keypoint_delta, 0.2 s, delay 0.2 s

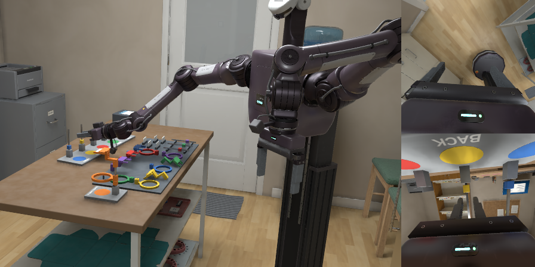R -498 571 1849, -91 24 33, -34 0 -94, 24. L 206 389 974, 0 100 0, -53 0 85, 110. Base. Camera 661, 1 28 96, 100 -5 0

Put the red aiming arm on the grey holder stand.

R490408504521558493521559493 L501500500500499500500500500 B500500500
